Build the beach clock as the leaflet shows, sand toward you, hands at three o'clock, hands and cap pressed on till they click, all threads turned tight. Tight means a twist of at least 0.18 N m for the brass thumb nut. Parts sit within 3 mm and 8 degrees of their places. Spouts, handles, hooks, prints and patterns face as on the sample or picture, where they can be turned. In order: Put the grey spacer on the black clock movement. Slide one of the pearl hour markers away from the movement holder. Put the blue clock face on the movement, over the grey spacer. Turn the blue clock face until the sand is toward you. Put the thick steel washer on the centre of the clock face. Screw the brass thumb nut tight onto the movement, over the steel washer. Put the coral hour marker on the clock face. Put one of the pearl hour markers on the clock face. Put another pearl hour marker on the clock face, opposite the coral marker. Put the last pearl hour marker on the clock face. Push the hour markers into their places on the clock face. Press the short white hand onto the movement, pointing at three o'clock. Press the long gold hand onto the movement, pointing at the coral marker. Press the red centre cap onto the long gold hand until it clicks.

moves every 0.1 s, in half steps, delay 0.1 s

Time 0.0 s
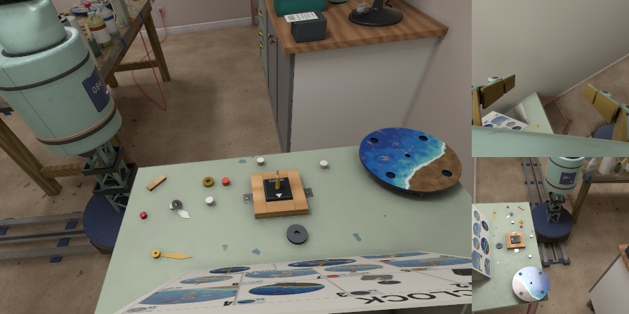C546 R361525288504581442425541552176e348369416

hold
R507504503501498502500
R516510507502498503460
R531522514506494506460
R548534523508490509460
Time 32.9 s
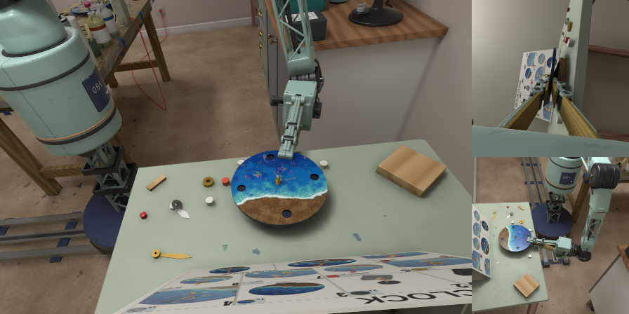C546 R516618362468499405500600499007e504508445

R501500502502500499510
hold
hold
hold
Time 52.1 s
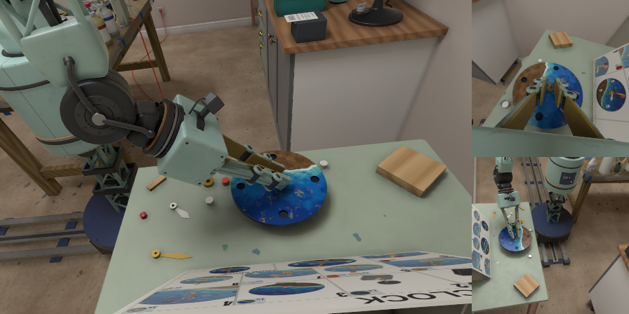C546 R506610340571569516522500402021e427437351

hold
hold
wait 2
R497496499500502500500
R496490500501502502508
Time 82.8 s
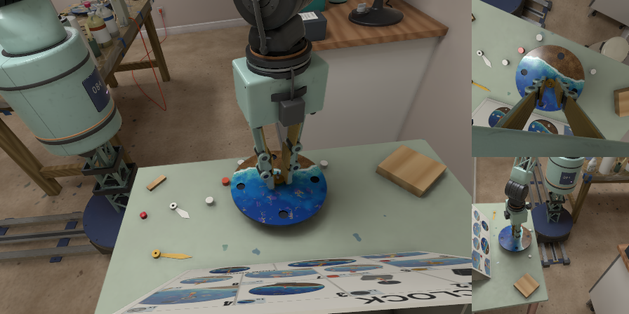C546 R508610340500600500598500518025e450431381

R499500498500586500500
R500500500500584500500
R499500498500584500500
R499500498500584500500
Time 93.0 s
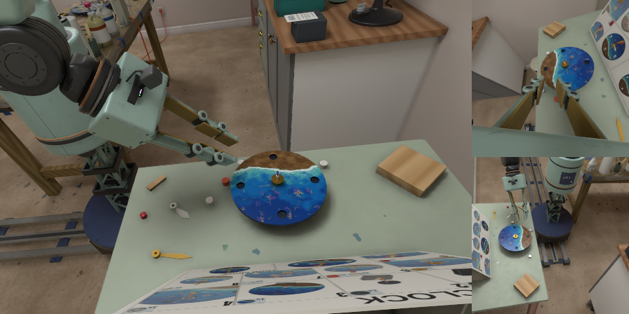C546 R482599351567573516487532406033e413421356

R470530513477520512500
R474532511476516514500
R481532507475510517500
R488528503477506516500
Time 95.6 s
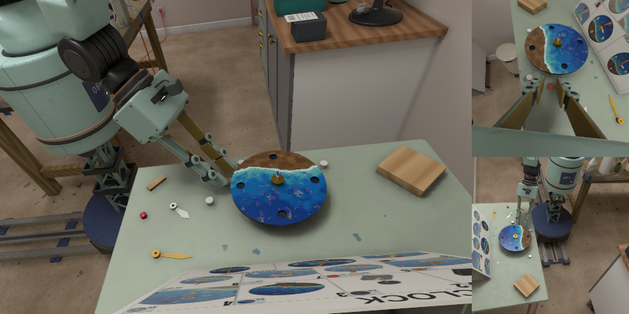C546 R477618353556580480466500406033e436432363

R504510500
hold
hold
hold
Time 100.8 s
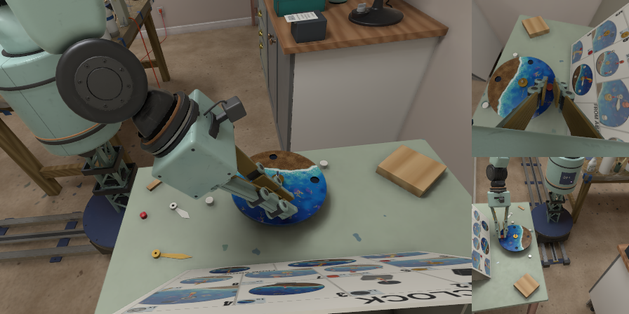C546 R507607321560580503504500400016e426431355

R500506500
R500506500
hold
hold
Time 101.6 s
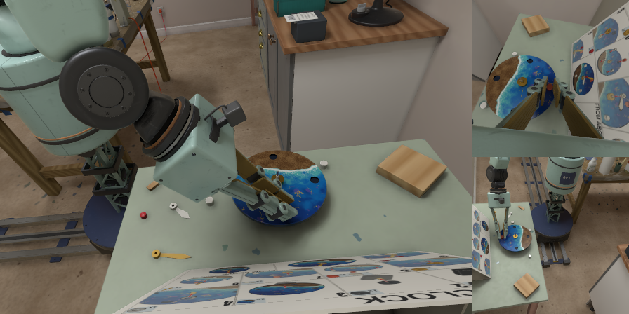C546 R507609321560580502504500400022e427432354

hold
hold
R498496501
R496490500500498500504
R494484501498490501500
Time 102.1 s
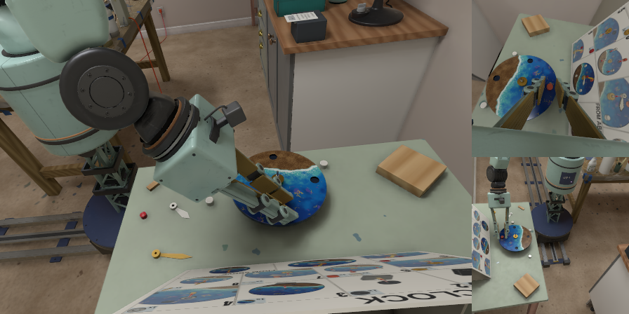C546 R507608321560580502504500400029e427432354

R494482501494484501500
R492482502492476502500
R490484503489470502500
R489488504488466503500
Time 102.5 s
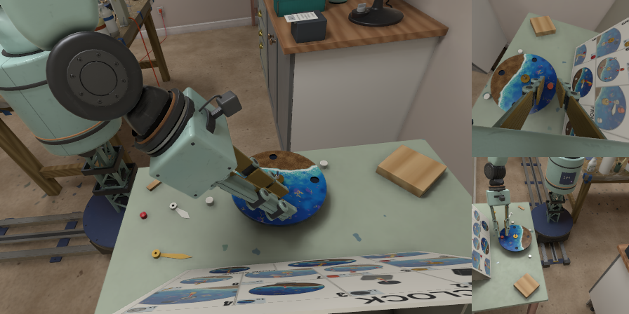C546 R505605321559581506515496401034e424430355

R491490508488464503500
R490492511487464505500
R489494509487464505500
R489494509487464505500
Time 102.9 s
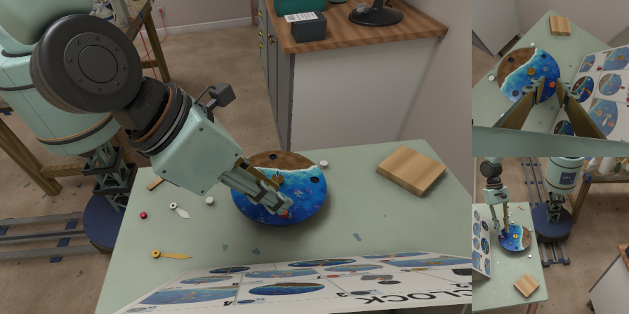C546 R503603323554583513542486410033e423428355

R488494507487464505500
R489496509487464505500
R489496509487464505500
R489498509488464507500
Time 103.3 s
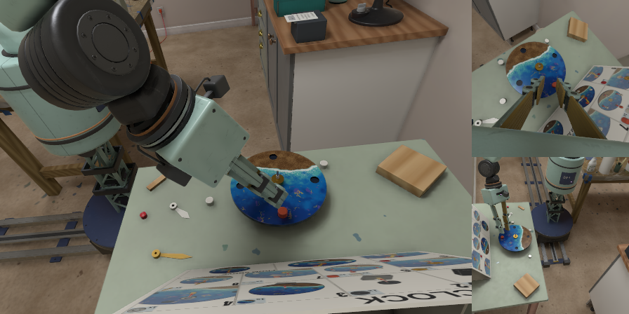C546 R500602324548586517562481424033e423427356

R487498510488464507500
R489498509488464507500
R489498509488464507500
R489498509488464507500
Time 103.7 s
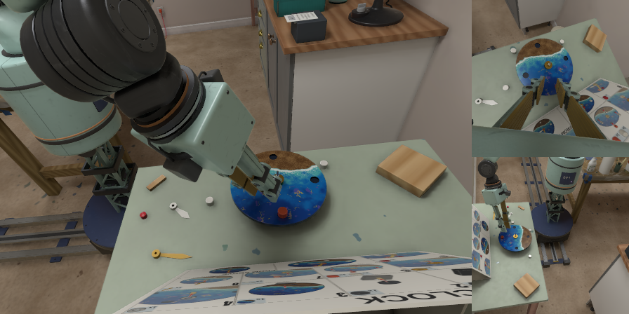C546 R498601326538590521582477447033e424426358

R490498511487464510500
R489500509487464510500
R490500511487466510500
R487500510489466509500
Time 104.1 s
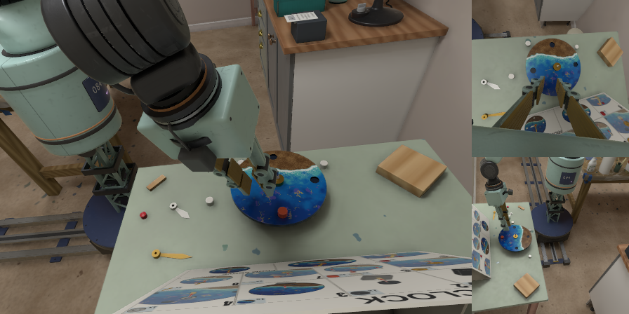C546 R495601328528594521594479473034e426425361

R489498509487464510500
R489500509487464510500
R489500509488464512500
R489500509488464512500
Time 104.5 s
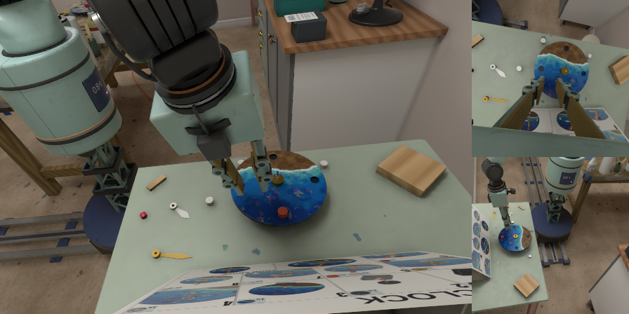C546 R493601330517597519599483500034e429424365

R491500508488466512500
R489500509488466512500
R489500509489464513500
R490500511489464513500
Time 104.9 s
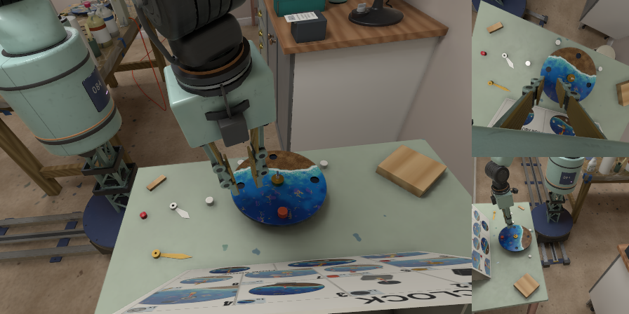C546 R491601331506599514596491526033e433424369

R491500508489466513500
R489500509489466513500
R489500509489464513500
R489500509489464513500
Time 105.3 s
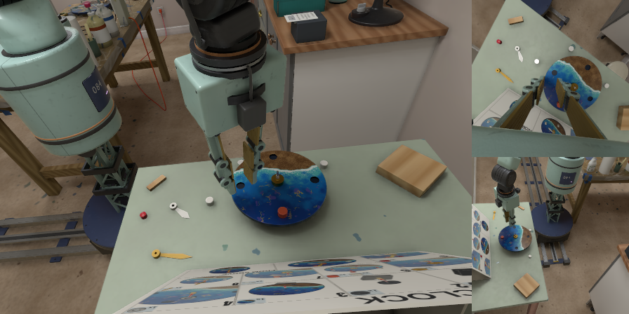C546 R488601333494600506587502550033e437423374

R491500508489464516500
R491502508489466516500
R492502510490466515500
R489500509490466515500
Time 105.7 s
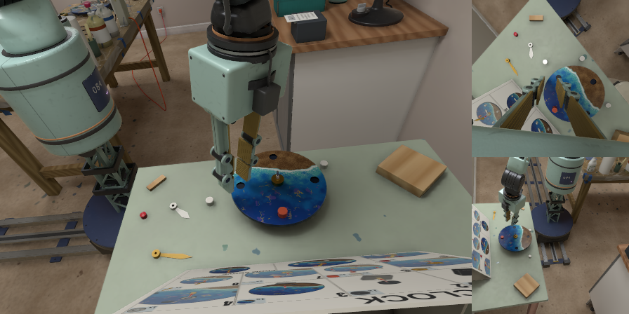C546 R487601335486599498573512567033e442423380

R490500506490464515500
R491502508491464517500
R489502509491466517500
R489502509491466517500
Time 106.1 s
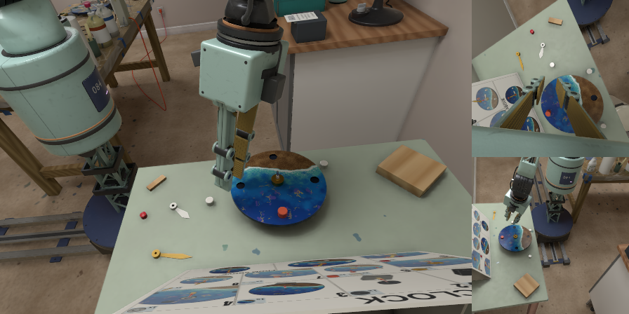C546 R484601336478597487552523583034e446423386

R491500508491466517500
R491500508491466517500
R491502508491466517500
R491502508493466516500
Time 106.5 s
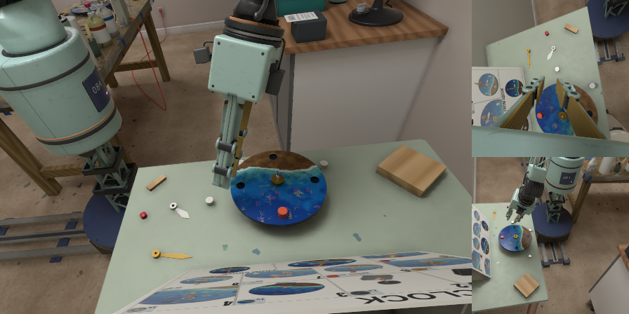C546 R482601338471592474523533591033e451424392

R491502508494466517500
R489502509492464518500
R491502508492464518500
R491502508494466517500
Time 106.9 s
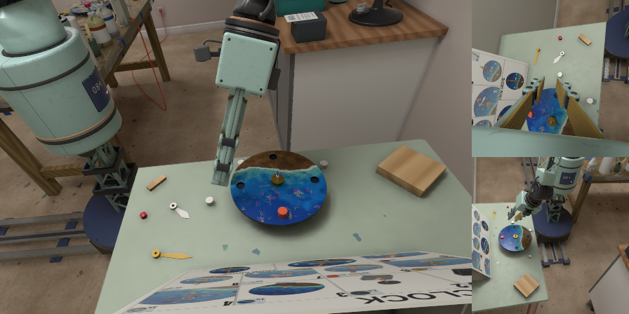C546 R480602339469588464499538593033e455425397

R490502506494466517500
R490502506494466517500
R491502508494466517500
R491502508494466517500
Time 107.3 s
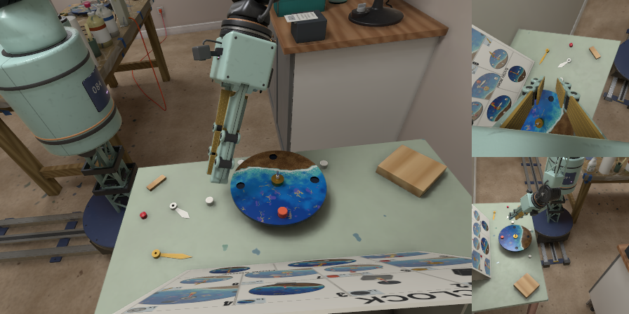C546 R478602341469582451468539586033e458426403

R491502508497466518500
R491504508497466518500
R490504506497468518500
R489504509496466516500
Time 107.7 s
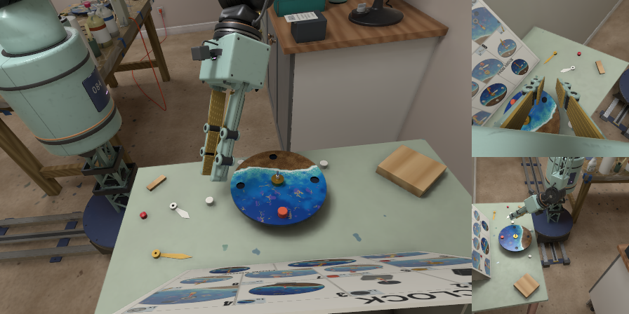C546 R476603342473577442443536574033e461427407

R491502508497466518500
R490504506497466518500
R491504508497466518500
R489504509499466517500
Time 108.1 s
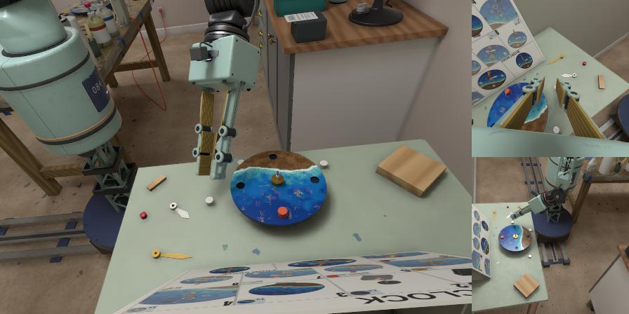C546 R474603344479572434422528556033e463428410

R491504508499466517500
R490506506500466516500
R490508506500466516500
R489508504500466516500
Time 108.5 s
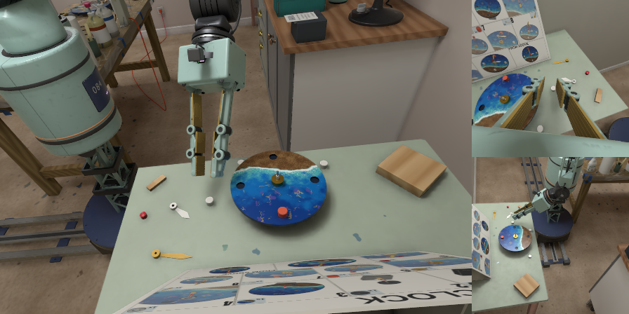C546 R472604346488570430408518534034e464429412

R491510505500466516500
R490512503502466515500
R490512503504466514500
R493512500503468512500
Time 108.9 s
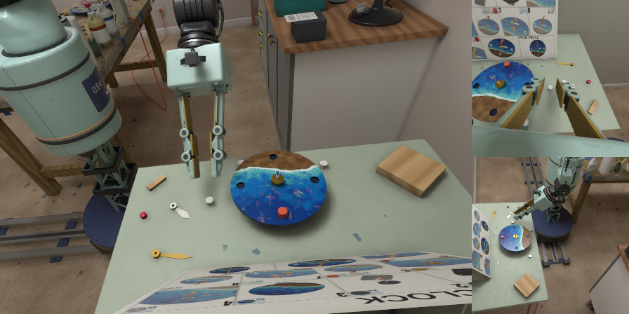C546 R470606346496569428401509513033e465430410

R496512500503472510500
R497510499504480507500
R499506498502488503500
R500502500
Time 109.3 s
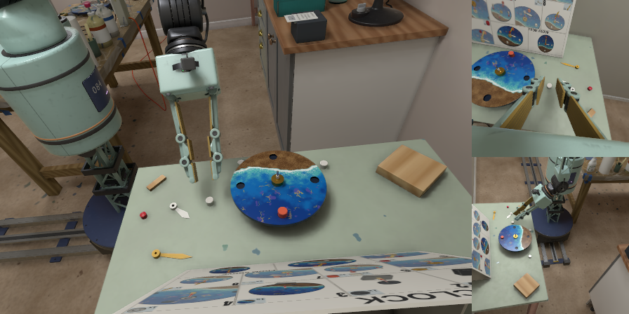C546 R469609346506571430400501492033e464431406

hold
hold
R501504497
R500510493501500502500
R500520488
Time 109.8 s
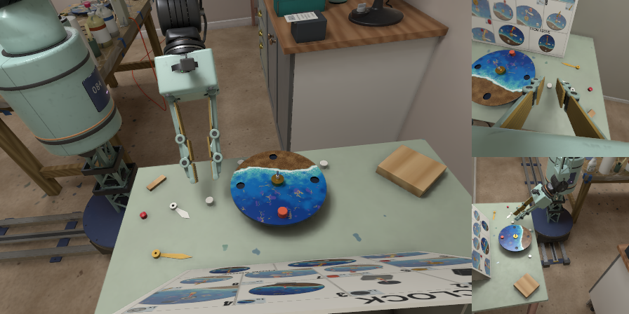C546 R469609346507571430400501491034e464431405

R500528484
R502534480
R502536480
R501530483
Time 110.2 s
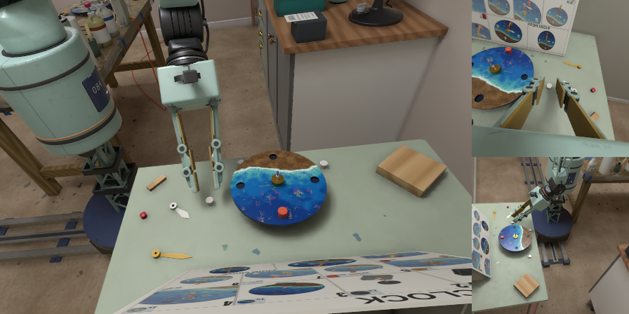C546 R469615343506571430400500491033e466436401

R500522488
R502514492
R501508495
hold
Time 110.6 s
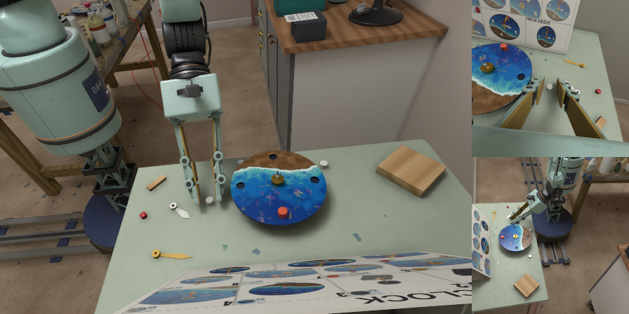C546 R469620340506571430400500491033e468441398

hold
hold
R500500500500500500480
hold
hold
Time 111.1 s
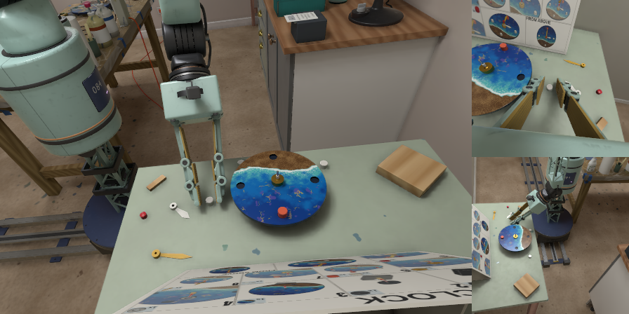C546 R470620340506571430400500491033e468442397

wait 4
R500500500500500500496
hold
hold
hold
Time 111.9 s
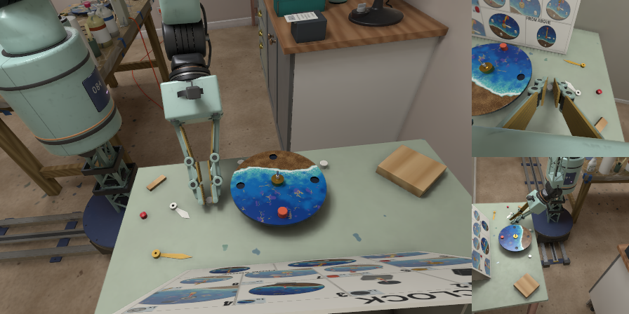C546 R470620340506571430400500491016e468442397

hold
R499496503
R499490505
R502478511
R507468512500498500500
R519454512500494500500
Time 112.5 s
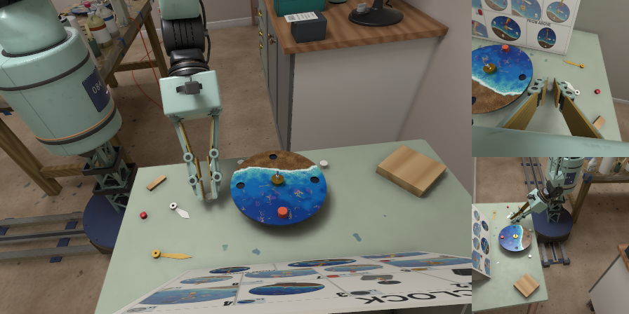C546 R470617341506571430400500491016e467440399

R531448509500490500500
R547450505500486500500
R559458498499484498500
R560474492499484498500
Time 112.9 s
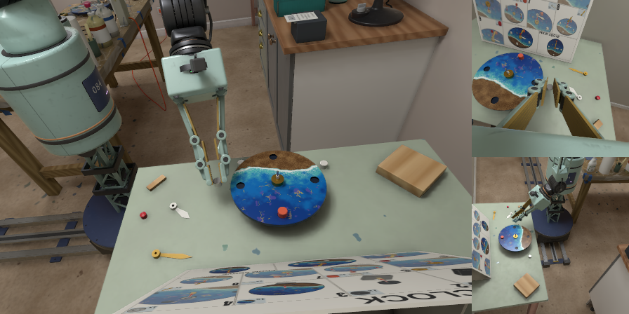C546 R476608343511571431401500485016e462430404

R553490492499486498500
R538502494500488500500
R523506496
hold
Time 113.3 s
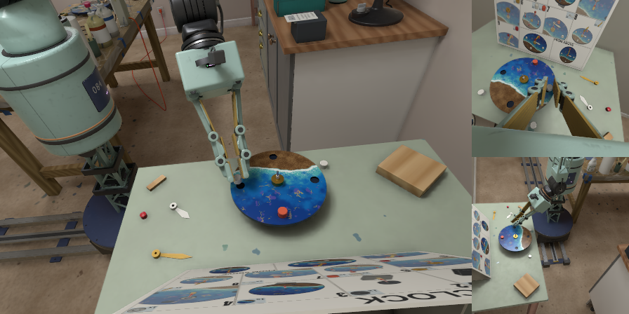C546 R487605341517571432403499475016e460427405

R502502499
hold
R500500500500498500500
R500500500
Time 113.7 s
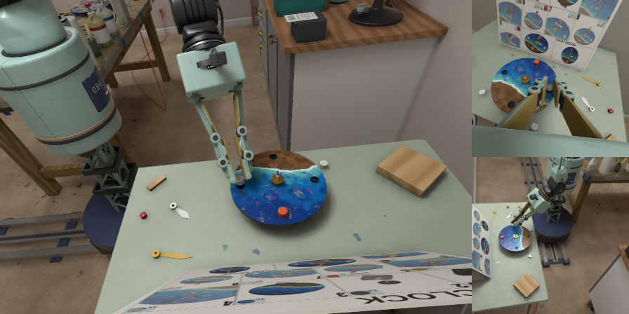C546 R488606341518571432403500474016e461428404

hold
hold
R500502500
R500504500
R500506500
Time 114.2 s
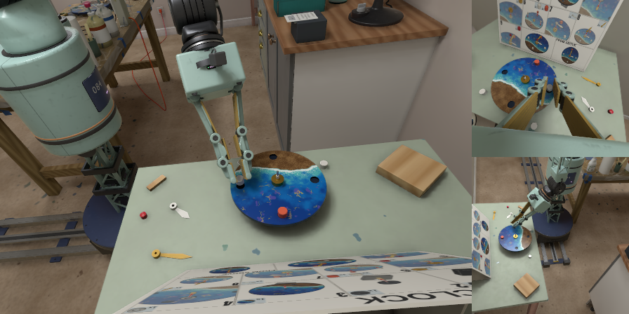C546 R488606341518571432404500474016e461428404

R500508500
R500508500
R502510499
R500510500
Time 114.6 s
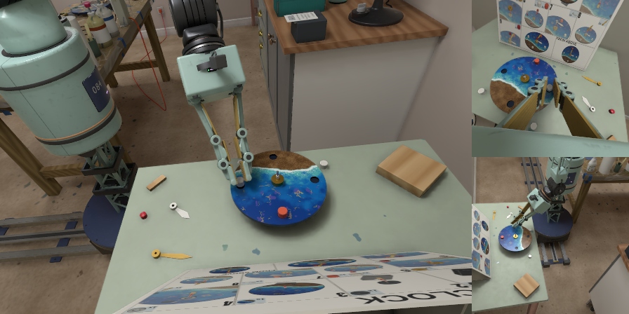C546 R488607341518571432404500474016e461429403

R500508500
R500506500501500497500
hold
R500504500500500500500
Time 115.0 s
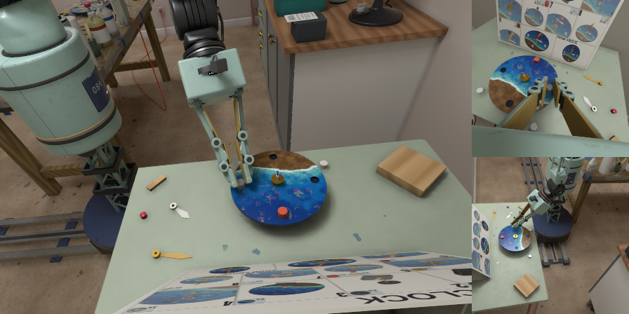C546 R488609341519571432404500474016e463431403

hold
hold
hold
R500500500500500500513
